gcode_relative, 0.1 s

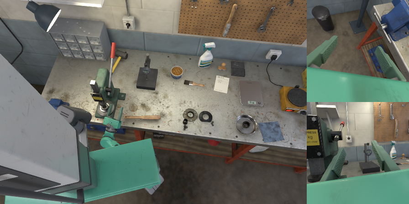R 486 -141 219, 76 -45 46, -58 -80 17, 70. L 376 381 115, 61 43 -67, 57 -82 0, 104. Base. Camera -191 -256 1553, 44 -9 -90, -22 -97 -2

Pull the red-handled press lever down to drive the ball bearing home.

T1 G91 G1 X-0.1 Y-9.6 Z14.3 A-4.9 B-3.4 C-0.2 S60.2
